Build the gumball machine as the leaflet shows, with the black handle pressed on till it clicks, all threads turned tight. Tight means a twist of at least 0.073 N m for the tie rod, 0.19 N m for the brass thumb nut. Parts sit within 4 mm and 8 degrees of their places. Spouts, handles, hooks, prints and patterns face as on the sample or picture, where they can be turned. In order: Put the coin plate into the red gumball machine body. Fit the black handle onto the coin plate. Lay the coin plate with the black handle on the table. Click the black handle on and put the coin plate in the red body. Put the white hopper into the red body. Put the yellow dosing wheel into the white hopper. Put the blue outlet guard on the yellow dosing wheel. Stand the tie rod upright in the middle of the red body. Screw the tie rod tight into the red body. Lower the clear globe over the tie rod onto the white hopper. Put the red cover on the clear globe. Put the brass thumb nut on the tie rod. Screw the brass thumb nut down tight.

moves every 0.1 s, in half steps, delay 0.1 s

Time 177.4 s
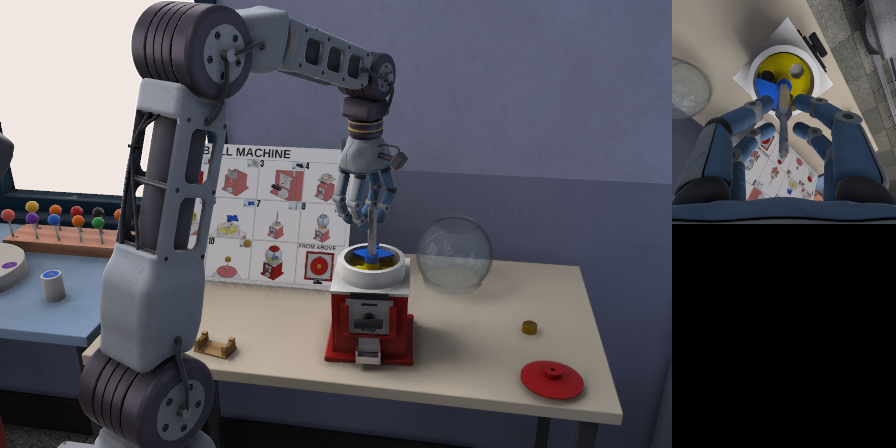C524 R512619524500600500427500431017t518484646i518517647m482517646r482483646e458534449

Rt500508497i500487495m500488495r500512495
R500500500500504500500t500516493i500475488m500476489r500524489
R501500502500508500500t500523488i500467481m500468482r500532482
R503500503500526500500t500521490i500469483m500478488r500522488
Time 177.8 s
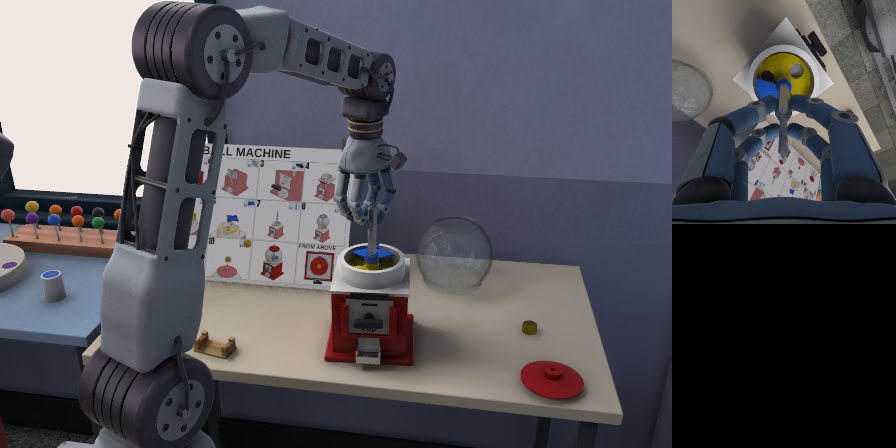C524 R512619524500600500426500433011t518486646i518513646m482506643r482493643e458534449

R507498506500548500500t500518492i500473486m500482491r500518491
R511498507500578500500t500515493i500476488m500486493r500514493
R515500507500602500500t500513495i500479491m500488495r500512495
R517500504500614500500t500511495i500482492m500492496r500509496
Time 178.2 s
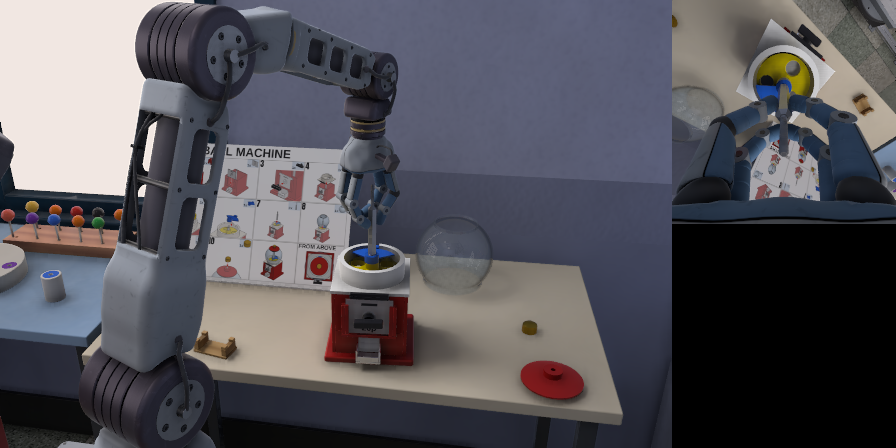C524 R513619524500600500409500459009t518487645i518513646m482505643r482494643e459535450

R518500502500618500500t500509497i500485494m500494498r500506498
R518500497499618498500t500507498i500488496m500497499r500503499
R517500494499618498500t500505498i500490497m500499500r500501500
R515500490499616498500t500504499i500493498m500501501r500499501
